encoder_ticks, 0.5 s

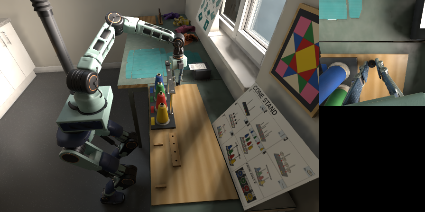R joints -71 63 -70 91 62 71 64, 505 267 48, 1 0 -100, 96 26 1, 25. Torso joints 278. Base. Camera 352 -696 727, 2 74 -67, 100 -6 -3
1239,2767,1255,3086,2755,2856,2777,25,278,0,0,2048

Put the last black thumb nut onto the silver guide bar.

1224,2683,1170,3016,2667,2981,2826,18,278,0,0,2048
